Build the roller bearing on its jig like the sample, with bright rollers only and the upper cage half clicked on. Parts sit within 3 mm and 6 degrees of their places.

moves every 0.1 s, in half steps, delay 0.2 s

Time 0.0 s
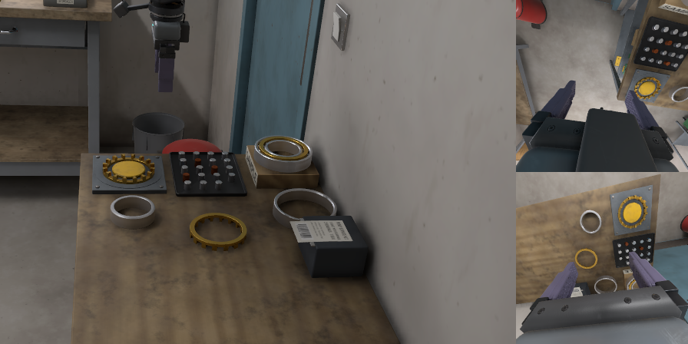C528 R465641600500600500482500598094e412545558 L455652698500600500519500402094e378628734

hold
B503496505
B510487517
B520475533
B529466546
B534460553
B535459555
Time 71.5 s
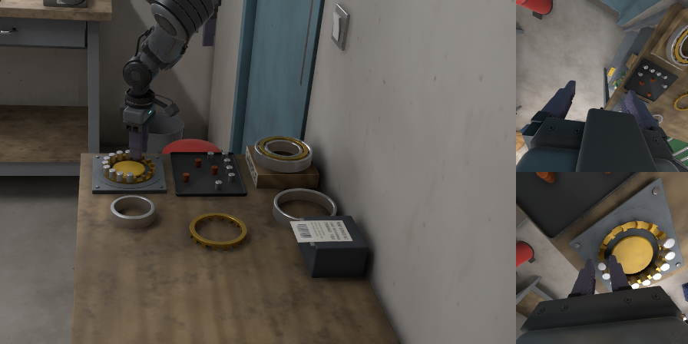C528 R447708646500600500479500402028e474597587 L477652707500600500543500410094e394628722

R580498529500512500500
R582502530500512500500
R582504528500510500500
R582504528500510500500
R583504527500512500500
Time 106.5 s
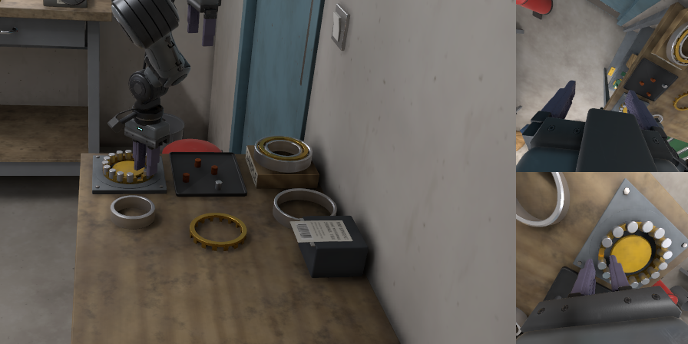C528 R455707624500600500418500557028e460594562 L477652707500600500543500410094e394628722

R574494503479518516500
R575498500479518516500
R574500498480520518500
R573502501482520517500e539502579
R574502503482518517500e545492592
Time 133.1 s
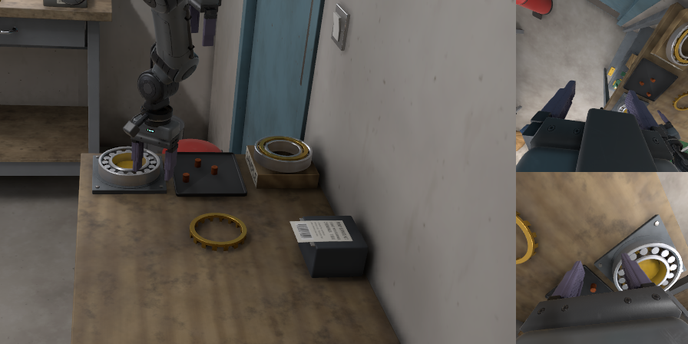C528 R465702608498600500406498533068e467576558 L477652706500600500543500410094e394628722

R575504438499500498500e491486485
R577504438e495486489
R575504438e497490495
R575506438e499494498
R573510439e505500506
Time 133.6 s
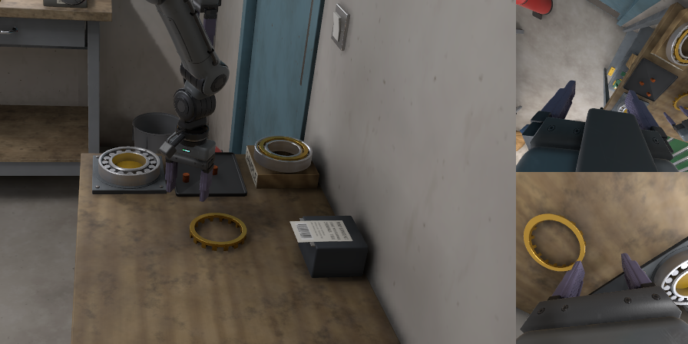C528 R484703593499600500405499533068e465572555 L477652706500600500543500410094e394628722

R564520448501500497500e511510515
R548526462
R525528477
R510526493
R504520498
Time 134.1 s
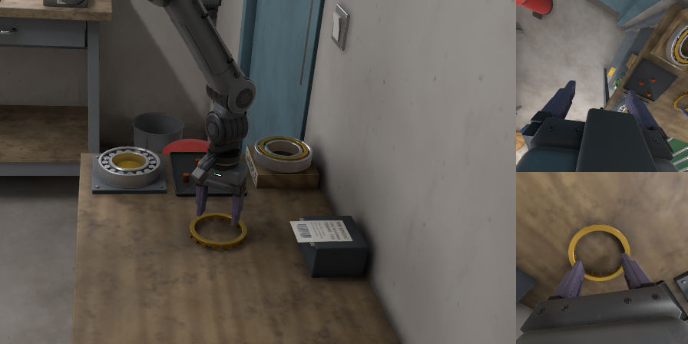C528 R500708579500600500405500533068e467574557 L477652706500600500543500410094e394628722

R500512500
hold
hold
R500500500
hold
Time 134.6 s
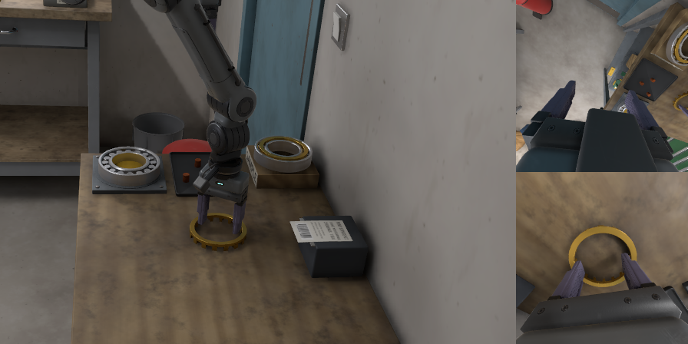C528 R501712578500600500405500533068e468577560 L477652707500600500543500410094e394628722

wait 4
R498500501
hold
hold
hold
R497508499500500500516
R496516500
R498514501
R501504502
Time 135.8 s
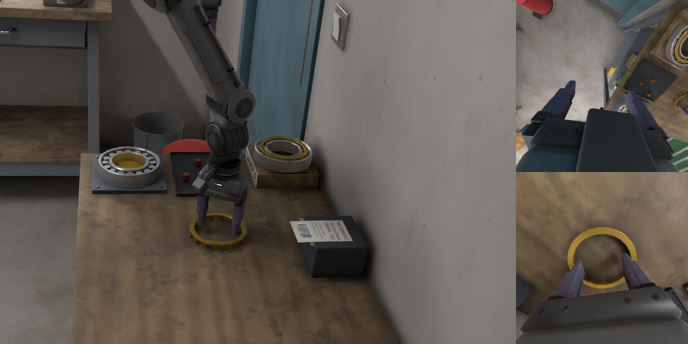C528 R500714578500600500406500533068e468578561 L477652706500600500543500410094e394628722

hold
hold
hold
hold
R500482500
R497462504
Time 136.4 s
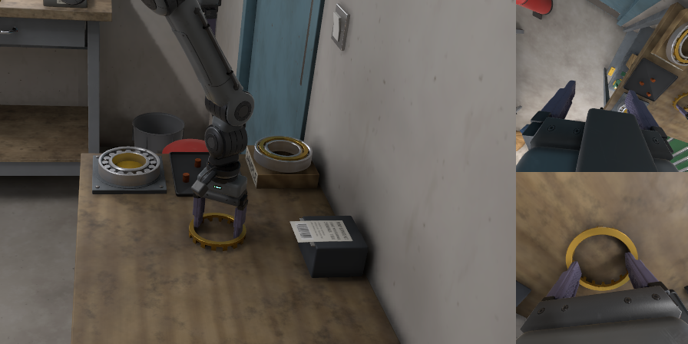C528 R500714579500600500405500533081e468579561 L477652707500600500543500410094e394628722

R487442515
R470432530500498500500
R451446547
R439468559500498500500
R431486565e503494501
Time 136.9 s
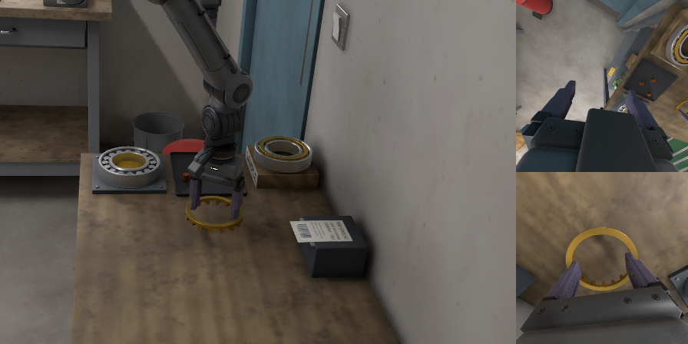C528 R496703582500600500405500532081e465571554 L477652706500600500543500410094e394628722

R432496567500498500500
R434500566
R430500568501498502500
R430498568
R432498567500498500500
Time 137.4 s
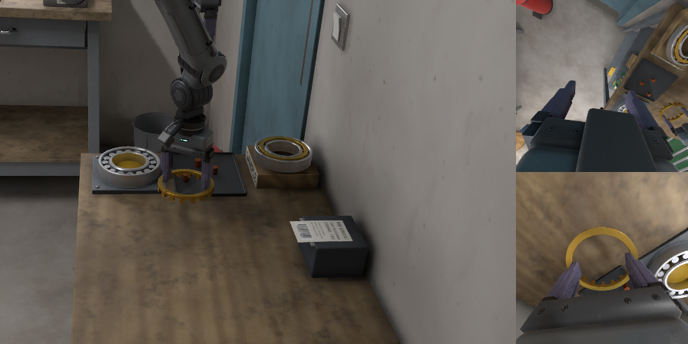C528 R479699600501600500405501531081e465571554 L477652707500600500543500410094e394628722

R429500566
R430500568501498502500e526528545
R432498567e526530552
R435498564500498500500e524536555
R439502557e518538553
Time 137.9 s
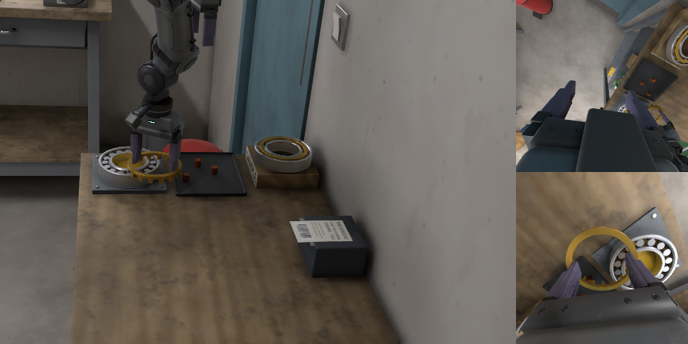C528 R459699618500600500404500529081e470578563 L477652706500600500543500410094e394628722

R449504546500498500500e514532549
R468508530
R484512514500498500500
R495512504
R500508500
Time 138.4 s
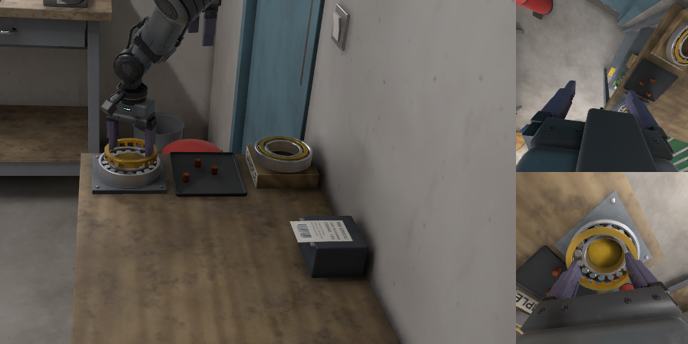C528 R445700632500600500404500528081e475587577 L477652707500600500543500410094e394628722

hold
R500500500
hold
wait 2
R501504502
R501508502500498500500
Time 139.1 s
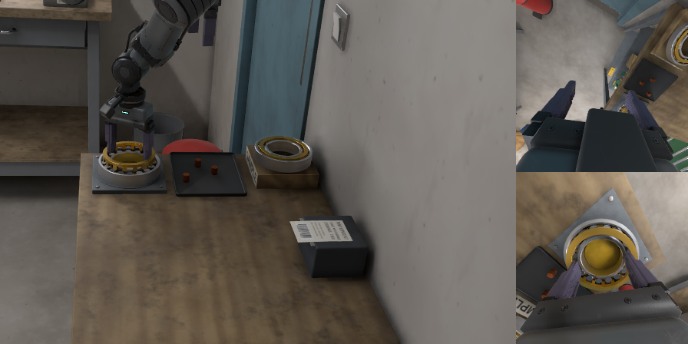C528 R444703633501600500404501527081e475589578 L477652707500600500543500410094e394628722

R499512503
R500512500
R500510500
R500508500
R500508500
